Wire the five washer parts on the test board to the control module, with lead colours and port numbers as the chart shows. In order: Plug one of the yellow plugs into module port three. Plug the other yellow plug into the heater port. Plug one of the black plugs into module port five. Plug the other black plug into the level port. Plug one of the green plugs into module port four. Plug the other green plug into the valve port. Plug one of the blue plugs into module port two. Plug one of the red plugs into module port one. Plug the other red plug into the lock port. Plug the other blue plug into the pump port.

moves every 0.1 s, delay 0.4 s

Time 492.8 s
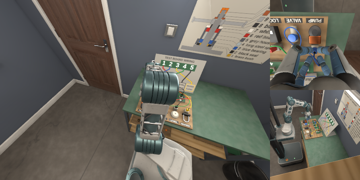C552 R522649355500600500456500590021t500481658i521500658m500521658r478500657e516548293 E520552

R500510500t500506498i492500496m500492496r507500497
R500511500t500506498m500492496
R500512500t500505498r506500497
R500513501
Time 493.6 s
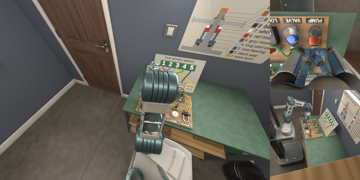C552 R522652356500600500456500590006t500488657i513500657m500513657r487500656e516549295 E520552

R501498501t500487501i513500501m500514502r488500501
R500496501t500482501i522500502m500522502r479500502
R500496500t500480501i521500502m500523502r479500502
R500496500m500517501
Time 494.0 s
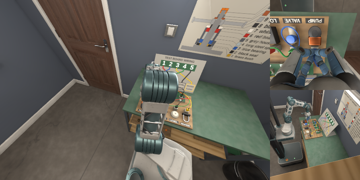C552 R522652355500600500456500590004t500488657i511500656m500511656r487500656e517549294 E520552

R500497500t500493500m500507500
R500498500m500502500
Rm500499500
hold
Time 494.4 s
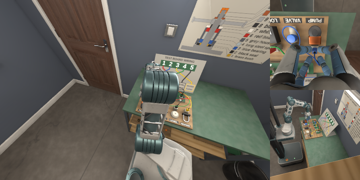C552 R523650355500600500456500590043t500470657i531500658m500531657r469500658e517548293 E520552

hold
R501482500t500497500i503500500m500503500r497500500
R500462500t500494500i506500500m500506500r494500500e496496484
R500448500501500501500t500483500i518500500m500517500r483500500
R499447499502500501500t500480500i521500500m500520500r480500500
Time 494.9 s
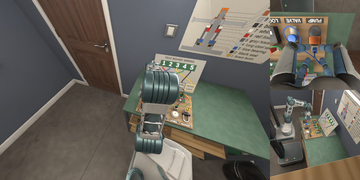C552 R522650355500600500456500590051t500465657i534500658m500535658r465500658e516548293 E520552

R501465500
Re506497497
hold
Re511497501
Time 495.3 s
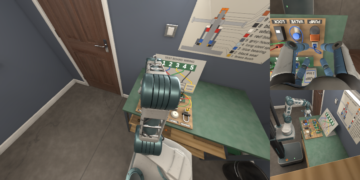C552 R522636355499600501456499590063t500458658i540500658m500541658r459500658e516547287 E520552

Re513497500
R500499500t500498500i502500500m500503500r497500500e513498499
R491485496505500503500t500489500i511500500m500512500r488500500e507499484
R478465492511500507500e499499462
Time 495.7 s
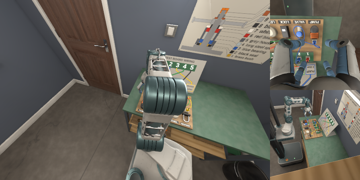C552 R522627355499600502456498590094t500443657i557500658m500556658r444500658e517545283 E520552

R462462485515500509500
R449473481517500510500
R442483480517499510500
R442486479516499509500
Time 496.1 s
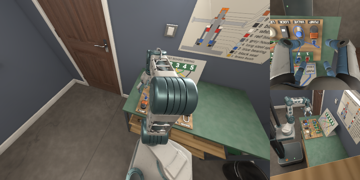C552 R521625354498600505456495590100t500440658i559500658m500559658r441500658e521544280 E520552

R450489482514500508500
R461492486511500507500
R477495492506499504500
R491498497502499502500
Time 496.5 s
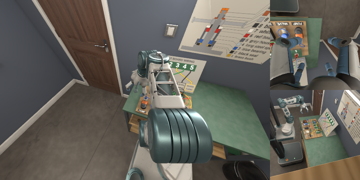C552 R501612348485595529459468585117t500432657i567500658m500568658r432500658e518546259 E520552

hold
hold
hold
R480503501497498497500
